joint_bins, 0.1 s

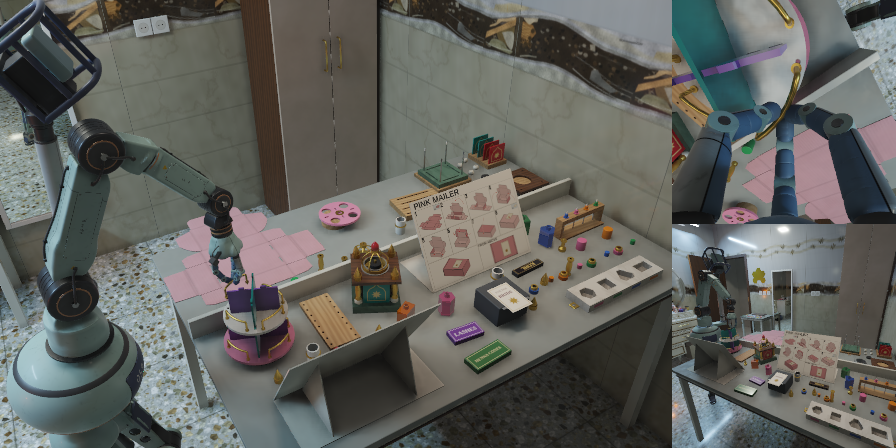R joints -29 14 122 -14 41 -96, 360 165 209, 5 -10 -99, -70 70 -11, 3, tips 0 -12 147, 7 5 146, -6 5 146. Torso joints 308. Base. Camera 557 -1178 1271, 6 83 -56, 99 -10 -4

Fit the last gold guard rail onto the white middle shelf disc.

128 131 129 127 124 130 0 128 128 128 128 128 128 128 128 128 128 128 128 128
